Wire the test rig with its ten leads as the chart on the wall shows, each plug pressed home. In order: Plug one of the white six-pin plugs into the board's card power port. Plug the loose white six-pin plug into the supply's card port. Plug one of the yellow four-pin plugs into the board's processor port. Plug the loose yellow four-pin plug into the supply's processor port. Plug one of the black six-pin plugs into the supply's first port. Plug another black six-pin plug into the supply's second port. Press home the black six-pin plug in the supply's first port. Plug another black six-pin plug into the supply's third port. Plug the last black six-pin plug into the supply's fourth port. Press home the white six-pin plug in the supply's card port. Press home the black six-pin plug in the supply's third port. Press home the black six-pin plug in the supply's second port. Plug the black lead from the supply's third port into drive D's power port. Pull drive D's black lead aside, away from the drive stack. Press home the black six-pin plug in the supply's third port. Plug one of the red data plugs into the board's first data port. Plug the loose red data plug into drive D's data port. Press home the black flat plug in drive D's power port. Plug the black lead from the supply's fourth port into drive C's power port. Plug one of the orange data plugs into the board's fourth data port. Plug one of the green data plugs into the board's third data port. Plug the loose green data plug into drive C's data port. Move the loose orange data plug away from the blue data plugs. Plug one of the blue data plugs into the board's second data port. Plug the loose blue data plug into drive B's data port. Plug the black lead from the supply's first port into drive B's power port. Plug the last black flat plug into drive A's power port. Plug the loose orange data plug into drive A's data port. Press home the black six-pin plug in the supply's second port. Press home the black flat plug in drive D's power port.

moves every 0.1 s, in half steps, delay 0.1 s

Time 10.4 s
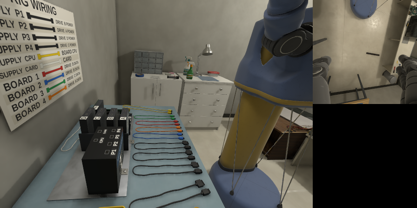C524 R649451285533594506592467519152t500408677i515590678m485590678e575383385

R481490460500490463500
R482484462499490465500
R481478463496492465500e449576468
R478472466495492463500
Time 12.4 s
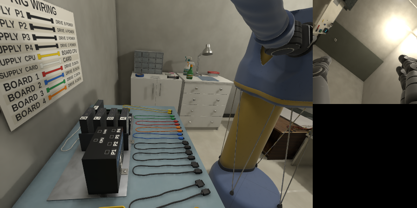C524 R612421253599505512497421561152t500408677i515590678m485590678e541450365

R451472489481504469500
R451474489481504469500
R451476489479504470500
R452476491479506470500
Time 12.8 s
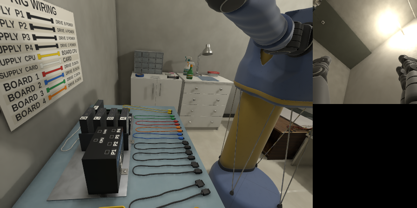C524 R600415249598485510483433572152t500408677i515590678m485590678e540464361

R453476492481506469500
R452478494481506469500
R455482497481506469500
R456484498481506469500
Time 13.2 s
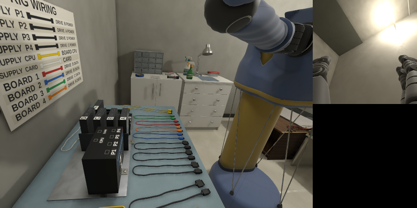C524 R588410247593466509474450583152t500408677i515590678m485590678e542476357

R456484498482504467500
R455486499483504469500
R456488501483506469500
R458490505482506467500
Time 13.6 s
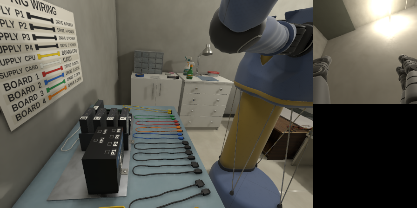C524 R577407246584447511468468589152t500408677i515590678m485590678e546487351

R460492505482506467500
R458494505483506469500
R457494508483506469500
R459496509483506466500
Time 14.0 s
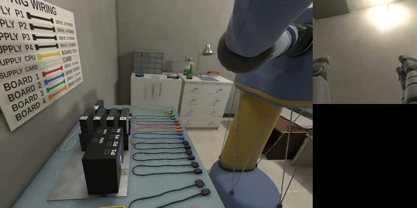C524 R566405246571431514469487594152t500408677i515590678m485590678e552499346

R460498511483506466500
R460500511485506467500
R460500514485506467500
R462502515485506467500
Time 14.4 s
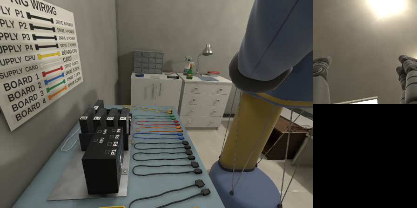C524 R555405248554418520474506596152t500408677i515590678m485590678e560509340

R463504517485506467500
R466502517486506469500
R480500511490504479500
hold
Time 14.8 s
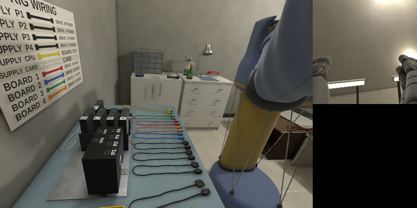C524 R545407251536410526482521596152t500408677i515590678m485590678e570518334

hold
hold
hold
hold
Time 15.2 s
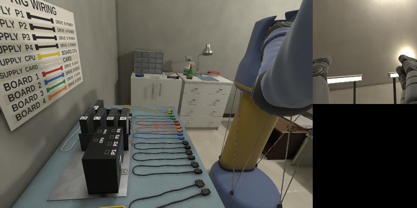C524 R544407251533410527484523596152t500408677i515590678m485590678e573519333

R507494504
R508492506
R510492507
hold
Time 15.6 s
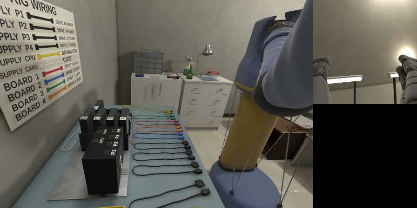C524 R544407251532410527484523596152t500408677i515590678m485590678e573519332

hold
hold
R487500513496502487500
R469504519490506473500
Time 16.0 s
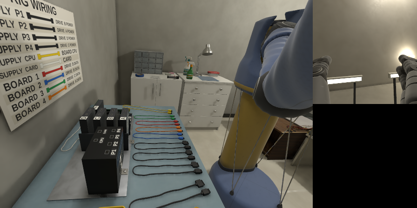C524 R544406252532409528484524596152t500408677i515590678m485590678e573519332

R463510519488508467500
R460510522489508466500
R459512524489508466500
R459514526488508464500
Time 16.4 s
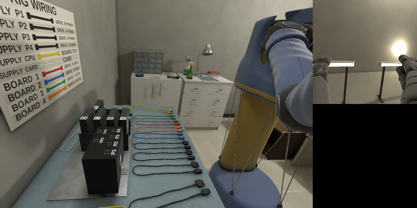C524 R534409256512406533497533594152t500408677i515590678m485590678e586525327

R460514528488508464500
R461516526491508465500
R460516528491508465500
R460516531491508465500
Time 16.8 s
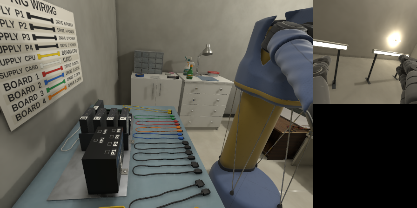C524 R524413261492409540512539591152t500408677i515590678m485590678e601527320

R460516533491506462500
R460518533492506463500
R463520533492506463500
R460522536492506463500
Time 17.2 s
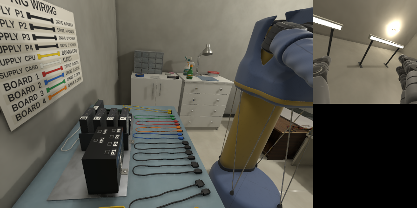C524 R514418267472416546527539588152t500408677i515590678m485590678e617525314

R463522536493506462500
R464522538493506462500
R466522539495504463500
R464524541495504463500
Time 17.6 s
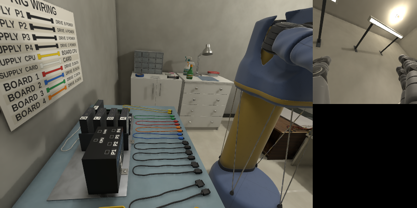C524 R505424275453427551541533585152t500408677i515590678m485590678e633517309

R464526543495502463500
R466526545496502462500
R468526545496502462500
R467528546495502460500e541418491
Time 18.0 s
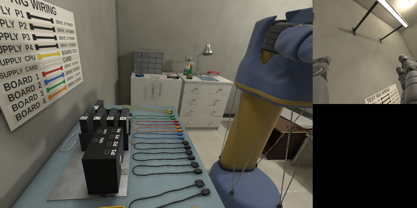C524 R497431283438443553551522583152t500408677i515590678m485590678e646505305

R468530548495500460500e541414493
R471530551496498462500e538418496
R472534552495498463500e530420502
R472536552495498463500e523416503
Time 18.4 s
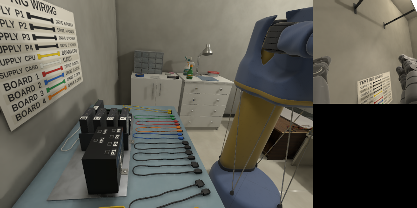C524 R489439293425462554555509583152t500408677i515590678m485590678e656489304

R471534553496498462500
R474536556496496462500
R478538558496494465500
R479540559496494465500
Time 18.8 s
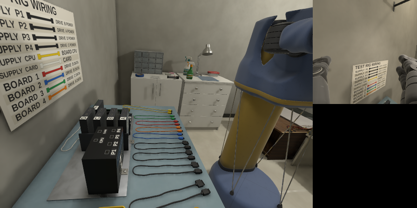C524 R483448304417485553554496584152t500408677i515590678m485590678e662471305

R479542559495492463500
R479544559495492463500e493406518
R482546562495492463500e487408521
R485548565493490465500
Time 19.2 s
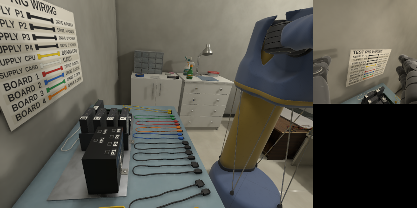C524 R477459317413508549547485587152t500408677i515590678m485590678e664453308

R488550565493490465500
R489552566493490465500
R491556568492488466500e461416529
R492558569489486466500
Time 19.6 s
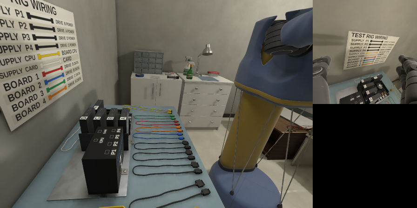C524 R474472330415532541536478591152t500408677i515590678m485590678e661436313

R495560569489486466500
R496564573491486467500
R499568571489486469500e436430537
R502570571488486470500e427428543
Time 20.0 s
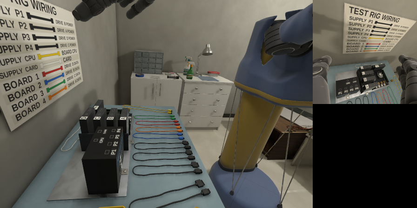C524 R473487345421554529520478595152t500408677i515590678m485590678e652419320

R505570571486486472500
R506572569485484473500
R509572567486484474500
R512574567486486477500e409456547
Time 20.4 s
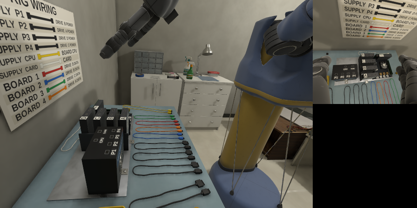C524 R474504359431571515505484599152t500408677i515590678m485590678e638405329

R515576564486486477500e403460550
R515576561486486480500e399470551
R518578558485488481500e398478550
R519574554486488483500e400486550
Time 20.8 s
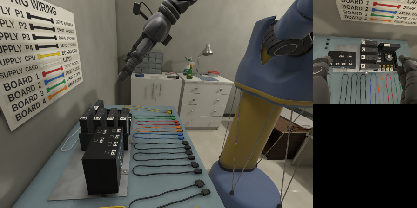C524 R476521371442581501493494600152t500408677i515590678m485590678e620396340

R514544534490492490500e432494533
R508514514
hold
hold
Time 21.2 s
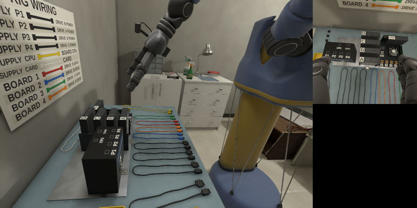C524 R479530377447585494489500599152t500408677i515590678m485590678e608394346

hold
hold
R499498504
R496498504
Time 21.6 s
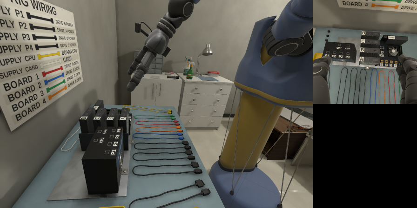C524 R479530377447585494489500599152t500408677i515590678m485590678e607394347

R497498503
hold
hold
hold
R491500511500516497500t500508500i500492500m500492500
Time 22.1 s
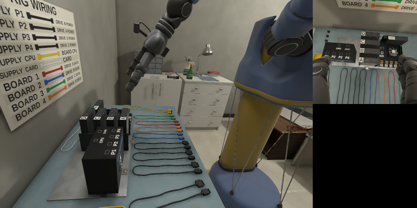C524 R478530377447585494489500599152t500408677i515590678m485590678e607394347

R481504521500532494500t500512500i500488500m500488500
R477506522502536493500t500511500i500489500m500489500e475522491
R479504521500536492500t500509499i500490499m500490499
R478504524499538493500t500507500i500489500m500489500
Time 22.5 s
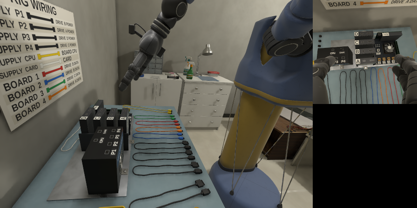C524 R474532380450587503507500600137t500419677i515579679m485579679e605396345

R478504527500538494500t500506500i500489500m500489500
R478504524500536494500t500506500i500488500m500488500
R479504521497536494500t500507500i500489500m500489500e453512515
R478506524497536494500t500507500i500489500m500489500e447508523
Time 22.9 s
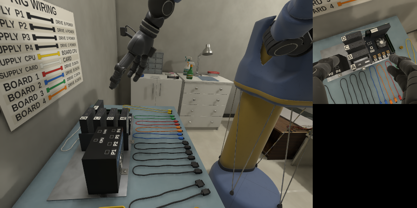C524 R469533385458589516535500594114t500428677i515565678m485565678e599399346

R478506524497536494500t500508500i500488500m500488500e447512523
R478506524497536494500t500509500i500488500m500488500
R477504522494538494500t500509500i500488500m500488500
R477504525494538494500t500509500i500488500m500488500
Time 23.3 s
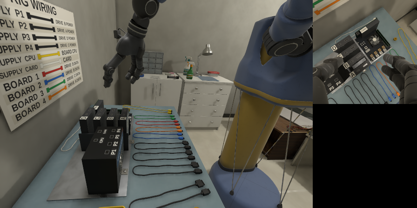C524 R465535390467591524559500581090t500438677i515551678m485551678e590399351

R478504527496536496500t500509500i500488500m500488500
R478504524496536496500t500509500i500488500m500488500
R478504524494536497500t500511500i500495500m500495500
R477506525494536497500t500512500i500495500m500495500
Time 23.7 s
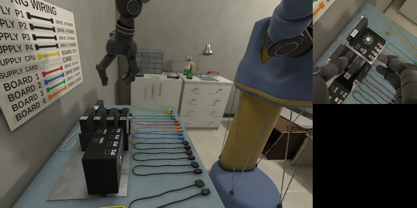C524 R460537395478593528579500561065t500449677i515536678m485536678e579400359

R476506527493536496500t500512500e433508557
R477506528493536496500t500503499i500497499m500497499e433508563
R477508528493536498500t500511497i500490498m500490498e437510561
R478508527493536498500t500503500i500498500m500498500
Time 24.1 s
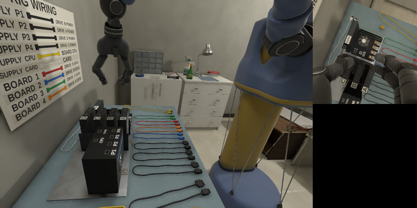C524 R454539400489595528593500537047t500462677i515532678m485532678e567399371

R478506527493536498500t500512498i500493499m500493499
R477508528493536498500t500500501i500505501m500505501
R476510529493538501500
R474510531493538501500
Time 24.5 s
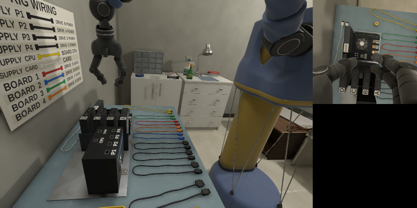C524 R449542405498597525599500510033t500471675i515526677m485526677e557400384

R476508532493536501500
R476510532493536501500
R477512531493536501500
R476512532491536503500e453534555
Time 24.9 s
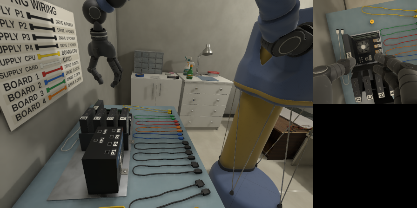C524 R443544412504598520598500482042t500467676i515531678m485531678e547402398

R474514534491536503500e456538540
R473514535493536504500e457542533
R473516535493536504500e459544532
R473516538493536504500e460546533
